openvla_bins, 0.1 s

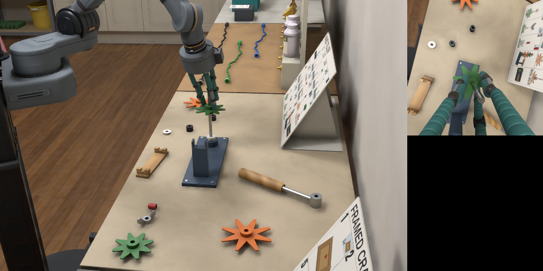R 23 -107 1569, 23 73 65, 61 -63 48, 34. Base. Camera 792, -4 -89 -46

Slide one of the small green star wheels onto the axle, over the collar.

129 136 133 120 125 135 61 128 128 128
